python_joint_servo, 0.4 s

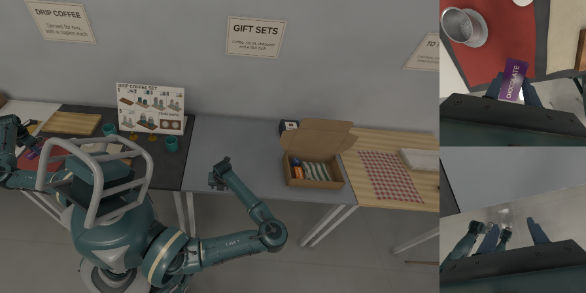R joints 104 49 -100 118 -89 77 -141, 430 -158 144, 18 11 -98, 50 -86 0, 59. L joints 101 120 -88 65 80 -98 -50, 67 764 116, 1 0 -100, 10 -99 0, 40. Torso joints 337. Base. Camera -59 -419 1058, 58 33 -75, 55 -83 5
right.servo_j([1.823, 0.860, -1.744, 2.061, -1.547, 1.341, -2.466])
right.gripper.move(0.059)
left.servo_j([1.766, 2.100, -1.538, 1.143, 1.402, -1.707, -0.866])
left.gripper.move(0.040)
torso.move(0.337)
base.move(0.000, 0.000, 0.000)

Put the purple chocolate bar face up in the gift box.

right.servo_j([1.828, 0.860, -1.740, 2.060, -1.539, 1.347, -2.468])
left.servo_j([1.681, 2.186, -1.480, 1.573, 1.509, -1.747, -0.530])
left.gripper.move(0.037)
torso.move(0.334)
